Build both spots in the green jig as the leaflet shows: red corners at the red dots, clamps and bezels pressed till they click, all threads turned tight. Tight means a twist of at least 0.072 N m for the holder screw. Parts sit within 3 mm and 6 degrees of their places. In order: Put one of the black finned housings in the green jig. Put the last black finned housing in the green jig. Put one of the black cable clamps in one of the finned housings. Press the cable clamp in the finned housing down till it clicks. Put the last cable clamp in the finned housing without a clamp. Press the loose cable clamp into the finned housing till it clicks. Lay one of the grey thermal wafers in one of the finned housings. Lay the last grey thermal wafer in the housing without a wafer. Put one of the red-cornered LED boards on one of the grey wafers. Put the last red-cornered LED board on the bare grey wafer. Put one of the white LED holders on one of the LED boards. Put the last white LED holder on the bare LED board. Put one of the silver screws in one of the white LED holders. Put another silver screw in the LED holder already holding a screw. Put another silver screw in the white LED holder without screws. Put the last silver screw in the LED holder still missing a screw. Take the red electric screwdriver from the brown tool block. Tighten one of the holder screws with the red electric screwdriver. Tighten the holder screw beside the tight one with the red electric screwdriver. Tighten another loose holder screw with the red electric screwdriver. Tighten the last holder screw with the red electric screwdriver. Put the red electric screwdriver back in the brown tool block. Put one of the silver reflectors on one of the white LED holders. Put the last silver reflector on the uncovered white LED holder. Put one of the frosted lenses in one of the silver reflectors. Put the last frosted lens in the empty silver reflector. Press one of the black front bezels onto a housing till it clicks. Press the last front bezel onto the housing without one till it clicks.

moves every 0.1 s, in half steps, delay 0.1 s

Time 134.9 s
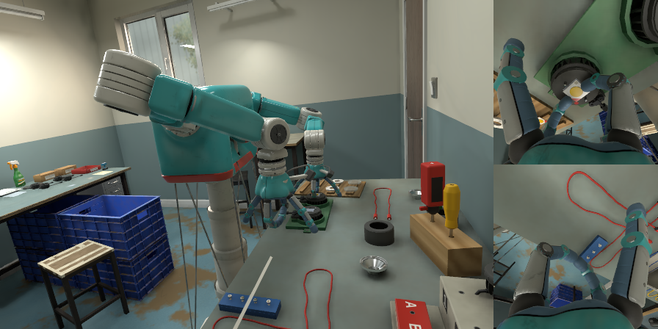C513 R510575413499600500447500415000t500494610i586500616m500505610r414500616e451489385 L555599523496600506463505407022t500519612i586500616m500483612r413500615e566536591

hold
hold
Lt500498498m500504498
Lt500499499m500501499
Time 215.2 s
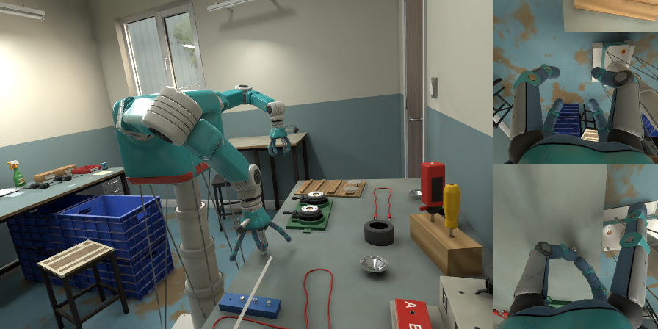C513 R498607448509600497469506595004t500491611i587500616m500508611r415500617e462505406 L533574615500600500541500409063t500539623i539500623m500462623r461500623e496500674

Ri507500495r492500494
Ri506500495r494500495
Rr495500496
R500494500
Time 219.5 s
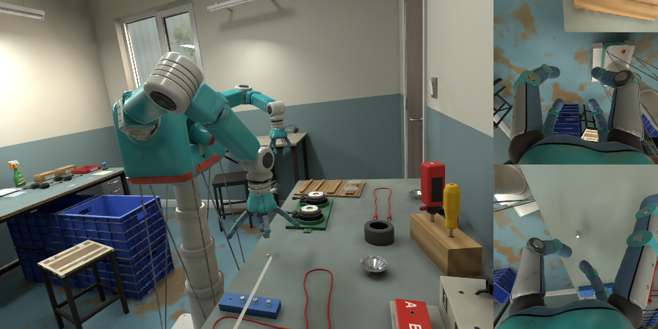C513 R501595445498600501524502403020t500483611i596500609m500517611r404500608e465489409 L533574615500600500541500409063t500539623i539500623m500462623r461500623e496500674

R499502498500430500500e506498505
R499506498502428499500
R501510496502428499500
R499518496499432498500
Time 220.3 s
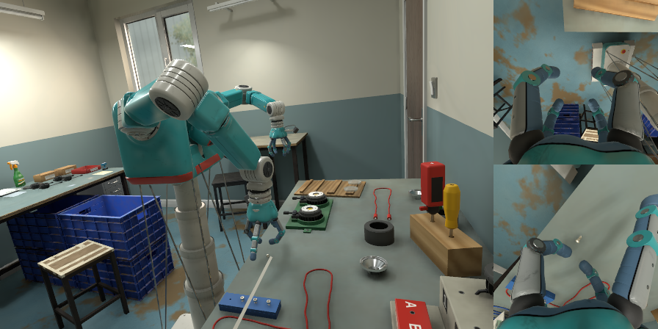C513 R502603444500600500595500468020t500483611i596500609m500517611r404500608e468495411 L533574615500600500541500409063t500539623i539500623m500462623r461500623e496500674

R498514501
hold
hold
hold
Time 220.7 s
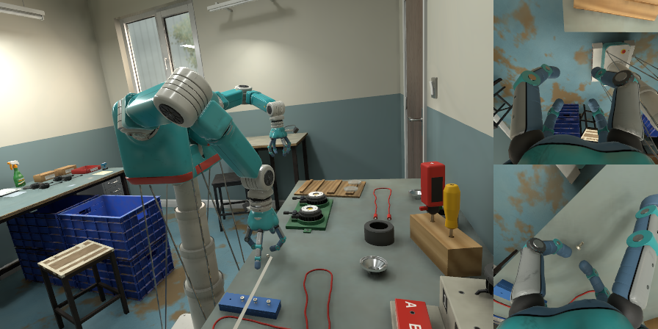C513 R502606444500600501596500472020t500483611i596500609m500517611r404500608e468497411 L533574615500600500541500409063t500539623i539500623m500462623r461500623e496500674

hold
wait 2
R500506508
R503514516498500501500
R502518514
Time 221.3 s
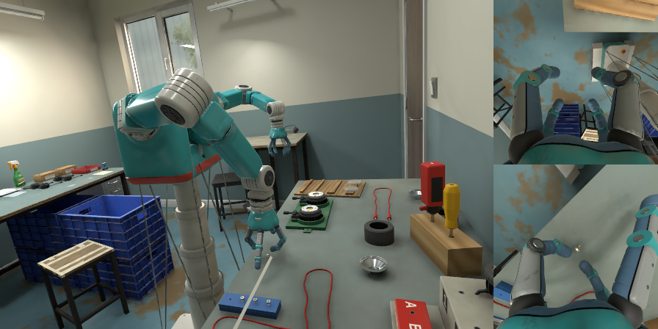C513 R502607445500600501596500472020t500483611i596500609m500517611r404500608e469497411 L533574615500600500541500409063t500539623i539500623m500462623r461500623e496500674

R500516508
R499516502499498498500
R500514500
R498508499500500500500
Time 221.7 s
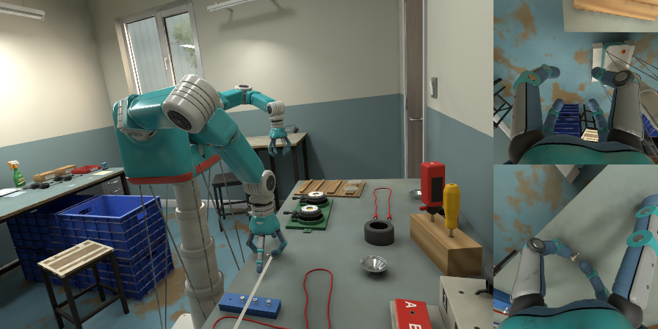C513 R502612446500600500596500473020t500483611i596500609m500517611r404500608e472501413 L533574615500600500541500409063t500539623i539500623m500462623r461500623e496500674

hold
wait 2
R500498500
R500500500
R499502502
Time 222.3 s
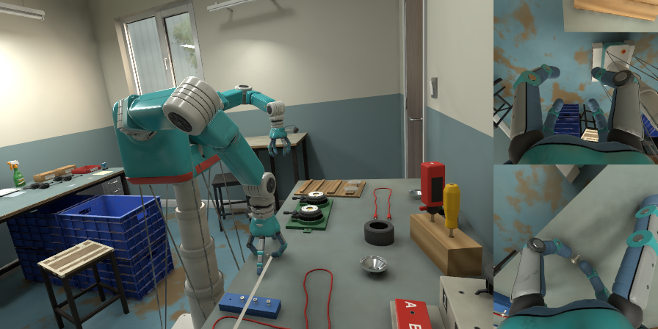C513 R502613446500600500596500472020t500483611i596500609m500517611r404500608e472502413 L533574615500600500541500409063t500539623i539500623m500462623r461500623e496500674

R498504501
hold
hold
Rm500501501
Rt500499501
hold
Rt500499502m500501502
hold
Rm500502502
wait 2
Rt500504501m500496501
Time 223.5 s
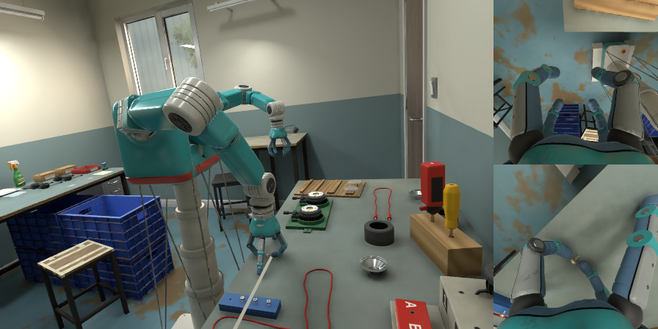C513 R502613446500600500596500472019t500484611i596500609m500516611r404500608e472502413 L533574615500600500541500409063t500539623i539500623m500462623r461500623e496500674

hold
Rt500504500m500495500
R498502501t500504500m500495500
Rt500504501m500496501
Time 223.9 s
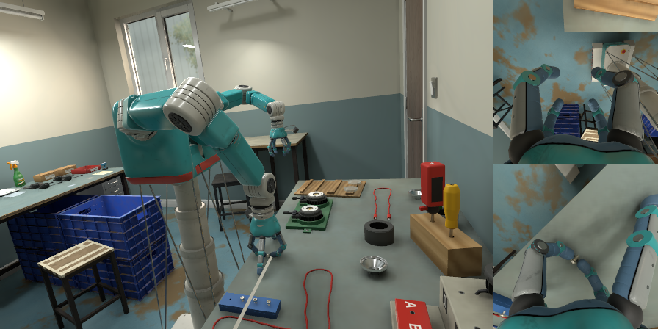C513 R502613446500600500596500472010t500488610i596500609m500512610r404500608e472502413 L533574615500600500541500409063t500539623i539500623m500462623r461500623e496500674

R498502501t500504501m500496501
Rt500504501m500496501
Rt500504501m500496501
R498504499t500499500m500499500
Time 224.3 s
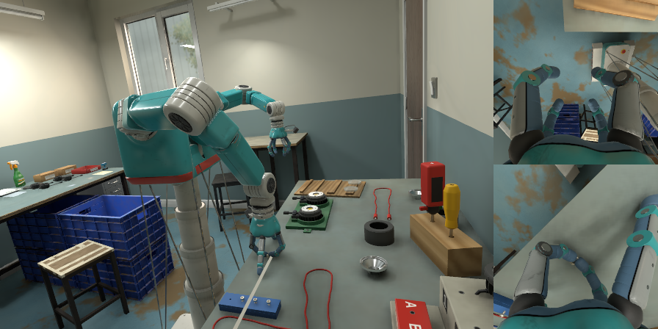C513 R502613446500600500596500472000t500494611i596500609m500507611r404500608e472502413 L533574615500600500541500409063t500539623i539500623m500462623r461500623e496500674

Rt500501498i498500502m500497497r501500501
R498504499t500502497i495500504m500496496r503500503
Rr505500504
Rt500502499i495500504m500497498r505500504
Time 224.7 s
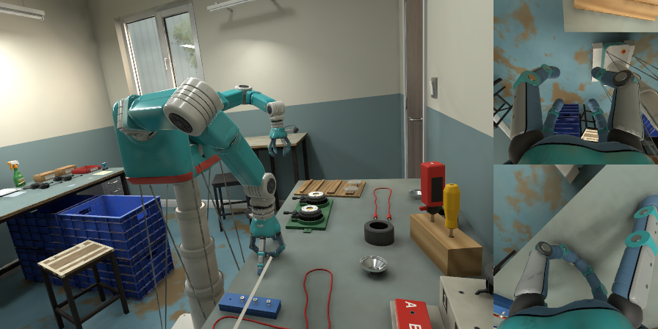C513 R502613446500600500596500472000t500494609i595500610m500506609r406500610e472502413 L533574615500600500541500409063t500539623i539500623m500462623r461500623e496500674

Ri495500504m500497499r505500504
R498502499i495500504r505500504
hold
hold
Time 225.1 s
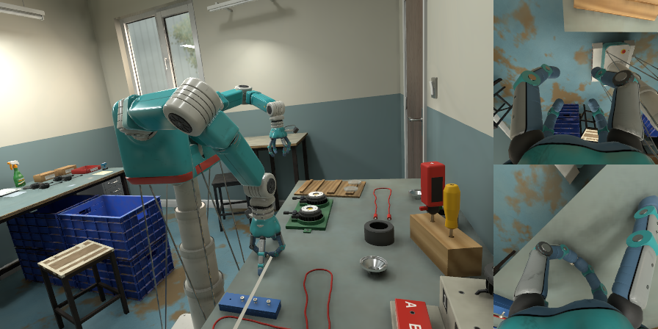C513 R502613446500600500596500472000t500494610i595500610m500506610r408500612e472502413 L533574615500600500541500409063t500539623i539500623m500462623r461500623e496500674

Ri495500504r505500504
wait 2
R498494501
R498492499
R498490499i495500504m500496498r506500504
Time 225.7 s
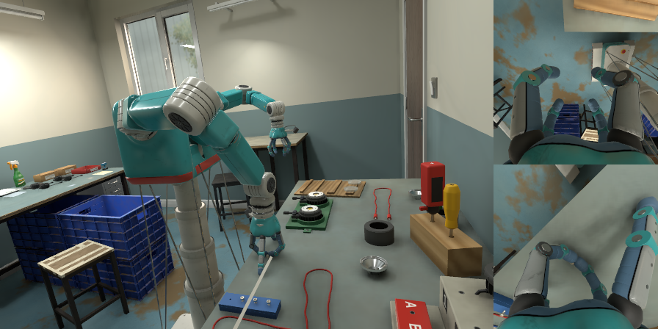C513 R502612446500600500596500472000t500494610i592500612m500506610r411500615e472502413 L533574615500600500541500409063t500539623i539500623m500462623r461500623e496500674

R496486501i495500504
R498484501t500503499i495500504r504500503
R500484500i494500504r504500502
Ri496500503m500496497
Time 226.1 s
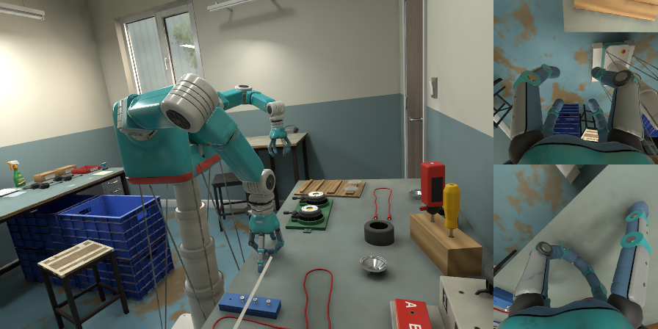C513 R502610446500600500596500472000t500494610i587500616m500506611r416500618e471500412 L533574615500600500541500409063t500539623i539500623m500462623r461500623e496500674

Rt500503498i498500501r501500500
Ri499500501m500495496r502500501
Ri501500499r503500501
hold
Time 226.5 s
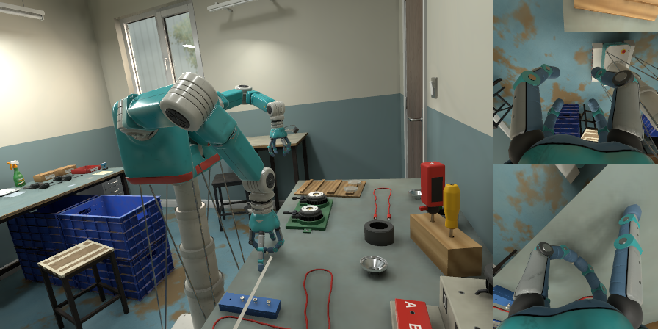C513 R502609446500600500596500472000t500494611i583500619m500506611r420500620e471499412 L533574615500600500541500409063t500539623i539500623m500462623r461500623e496500674

hold
R494486495500508500500
R490474488500520500500
R484472475500536500500
R480478466500552500500
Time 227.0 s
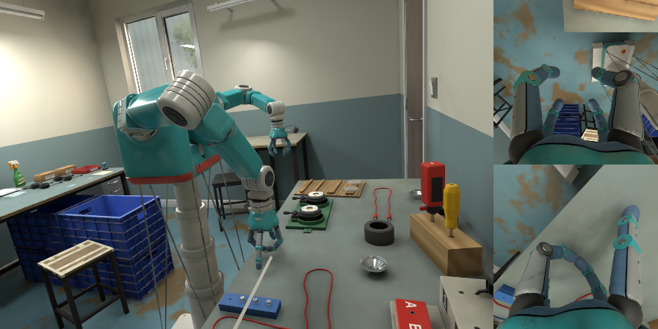C513 R501607445500600500594500466000t500494611i583500619m500506611r421500620e469498411 L533574615500600500541500409063t500539623i539500623m500462623r461500623e496500674

R473486458500564500500
R470492455500570500500e459492475
R469498453500572500500e462496478
R472504454499570498500
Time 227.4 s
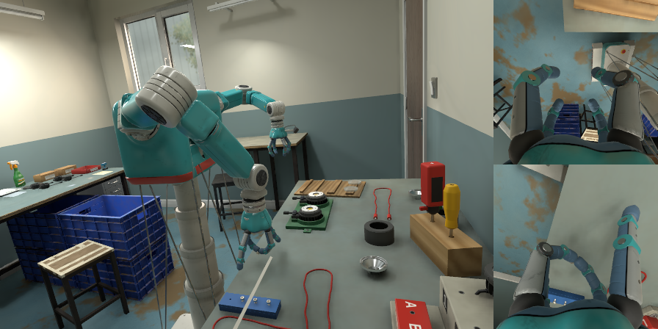C513 R495604435500600500565500424000t500494611i583500619m500506611r421500620e458495404 L533574615500600500541500409063t500539623i539500623m500462623r461500623e496500674

R472512456499566498500
R476516461500558500500
R484520474498540501500
R489522484498524501500
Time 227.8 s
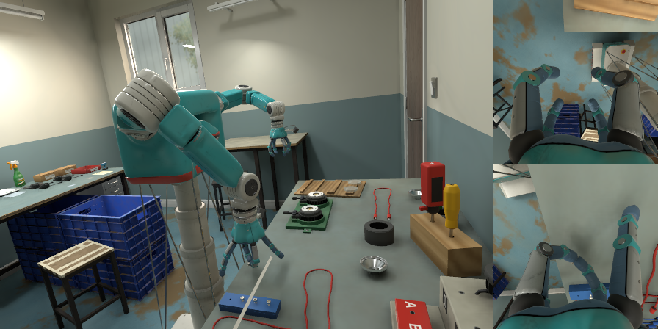C513 R491606427500600501527501404000t500494611i583500619m500506611r421500620e452497401 L533574615500600500541500409063t500539623i539500623m500462623r461500623e496500674

R496518493500512500500
R498514499
R498512501
R498512501
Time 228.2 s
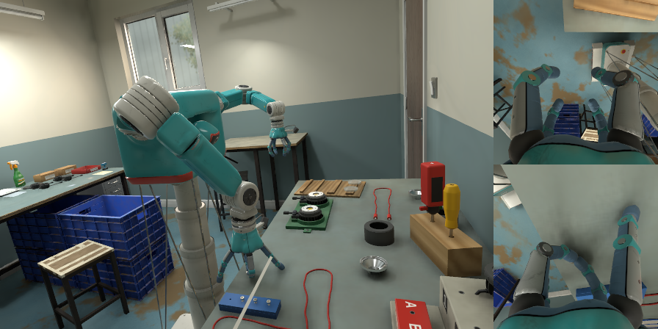C513 R490611425500600500516500401000t500494611i584500618m500506611r421500620e452500400 L533574615500600500541500409063t500539623i539500623m500462623r461500623e496500674

hold
Ri502500498m500496497
Rt500501499i500500501m500499499
Rt500499500i499500501m500501500
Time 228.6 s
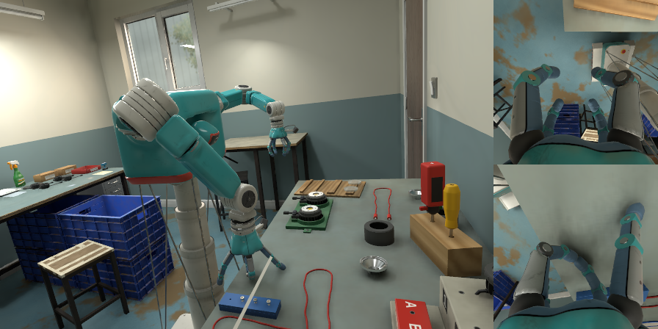C513 R490612425501600501516500401000t500494611i586500617m500506611r421500620e452500400 L533574615500600500541500409063t500539623i539500623m500462623r461500623e496500674

Rt500497500m500502500
Rt500496500m500504500
Rt500495500m500505500
Rt500492500i502500499m500509500r492500496
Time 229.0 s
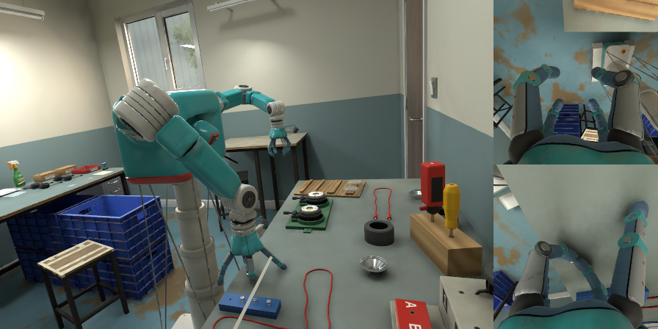C513 R490612425501600501516500401003t500492611i588500615m500508611r421500620e452501400 L533574615500600500541500409063t500539623i539500623m500462623r461500623e496500674

Ri505500496r490500494
Ri504500497r487500491
Rt500498501i507500494m500503501r489500492
R498498501i506500495r492500494
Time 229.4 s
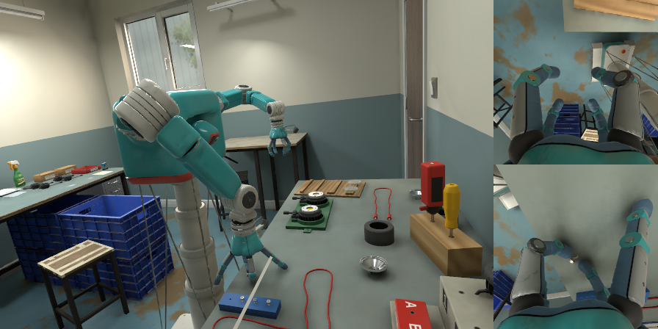C513 R490613425500600500516500401019t500484611i592500612m500516611r411500614e452501400 L533574615500600500541500409063t500539623i539500623m500462623r461500623e496500674

R496482501i505500495r495500496
R494466500i502500498e476486490
R487462498e467484487
R479468498
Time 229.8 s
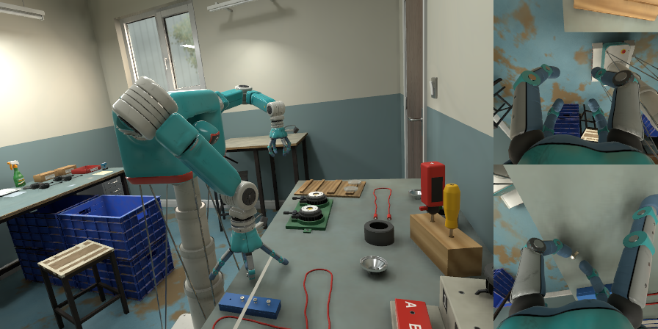C513 R489608425500600500516500401020t500483612i596500609m500517611r405500609e448498399 L533574615500600500541500409063t500539623i539500623m500462623r461500623e496500674

R487480498
hold
R498498501
hold
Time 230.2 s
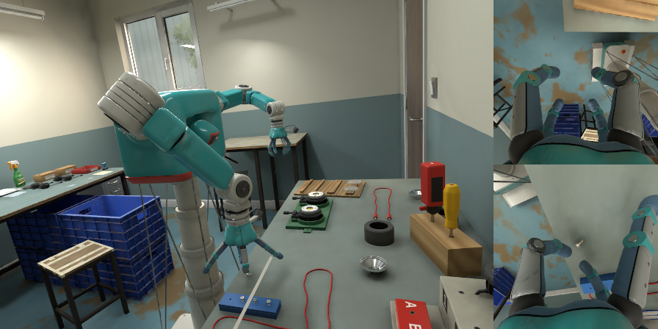C513 R486605424500600500516500401020t500483612i595500609m500517611r404500608e446497398 L533574615500600500541500409063t500539623i539500623m500462623r461500623e496500674

hold
hold
hold
R500482500502500491500t500499500m500501500
R500468500503500480500
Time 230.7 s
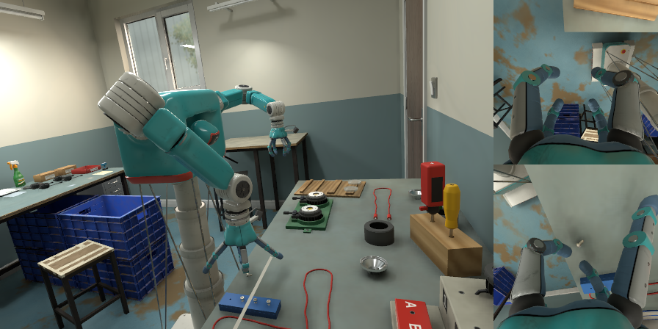C513 R486604424502600501516500401020t500483612i595500609m500517611r404500608e445496398 L533574615500600500541500409063t500539623i539500623m500462623r461500623e496500674

R498460501504500465500
R498460501507502452500m500501500
R499464502509502447500e393506484
R501470502509500447500e395518490
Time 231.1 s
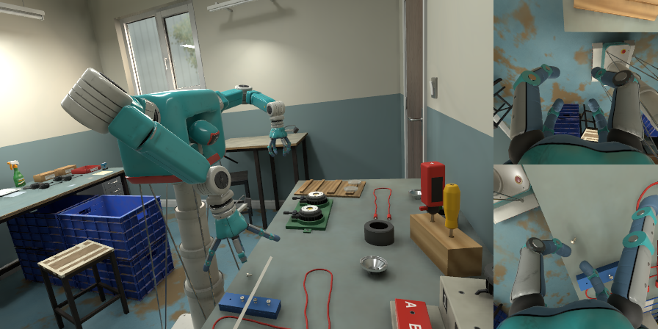C513 R487597424528596504515500401022t500482612i595500609m500518611r404500608e432494395 L533574615500600500541500409063t500539623i539500623m500462623r461500623e496500674

R500476500507500454500e415520496
R500484500503500468500
R500490500501500481500
R501494502502498487500e479510500
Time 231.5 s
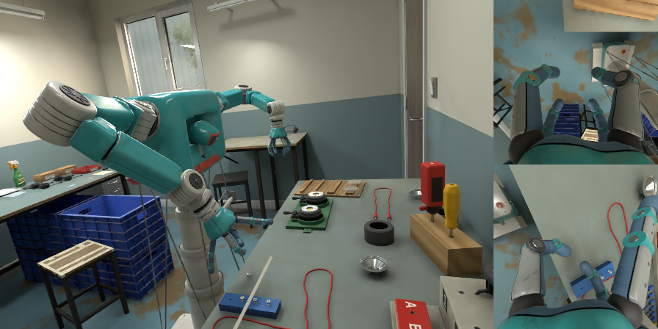C513 R488593425554584508515500401023t500482611i595500609m500518611r404500608e414497394 L533574615500600500541500409063t500539623i539500623m500462623r461500623e496500674

R501496502503498489500e471522500
R498496501503500489500
R499496502500500487500
R503496503500498487500
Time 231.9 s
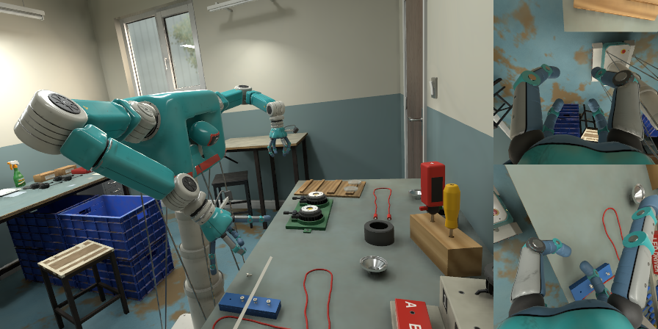C513 R488592425562578510516500401023t500482611i595500609m500518611r404500608e407502394 L533574615500600500541500409063t500539623i539500623m500462623r461500623e496500674

R498496501501500489500e452544506
R500494500502500487500e452542506
R498494501502500487500e455540509
R500496500502500485500
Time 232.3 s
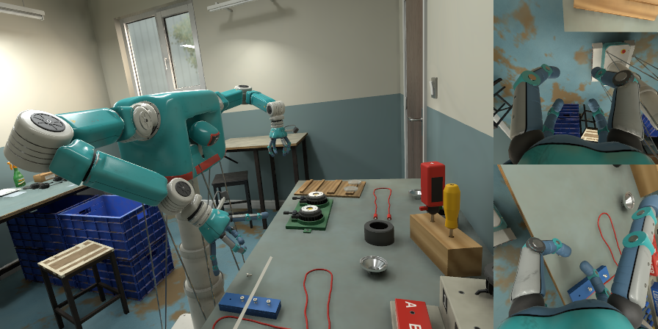C513 R488591425569572511516500401023t500482611i595500609m500518611r404500608e397510395 L533574615500600500541500409063t500539623i539500623m500462623r461500623e496500674

R501500502503500476500
R501506502504500472500
R494522495504502478500
R498536499
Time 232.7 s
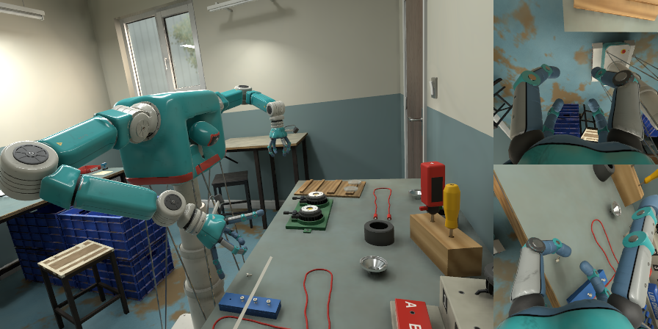C513 R488592425579560513516500401023t500482611i595500609m500518611r404500608e387522400 L533574615500600500541500409063t500539623i539500623m500462623r461500623e496500674

R502556499501500496500e484572530
R502570501499500498500e491578534
R499562502e498560528
R499540502e501536516
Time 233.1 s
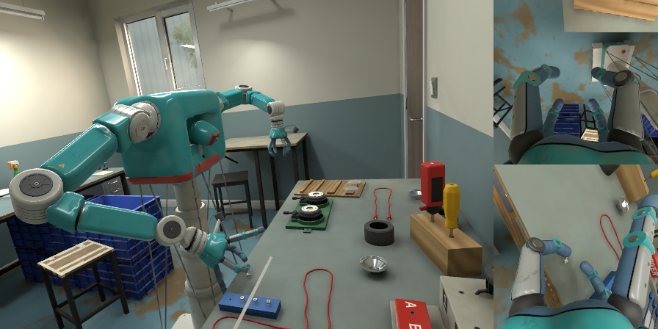C513 R488606425581557512515500401023t500482611i595500609m500518611r404500608e382540407 L533574615500600500541500409063t500539623i539500623m500462623r461500623e496500674

R499520502
hold
hold
hold
hold
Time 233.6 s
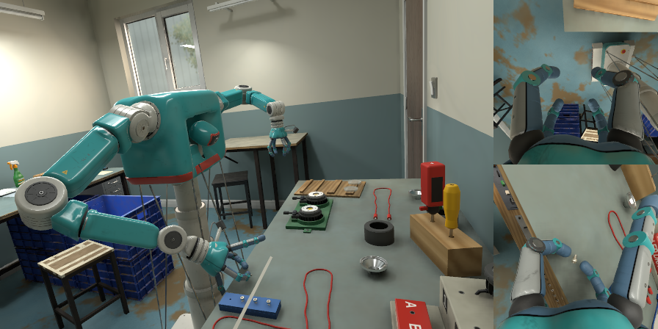C513 R488609425581557512515500401023t500482611i595500609m500518611r404500608e382543409 L533574615500600500541500409063t500539623i539500623m500462623r461500623e496500674

R501504498500498500500
R501508496500494500500
R500510494500494500500
R501508496500494500500
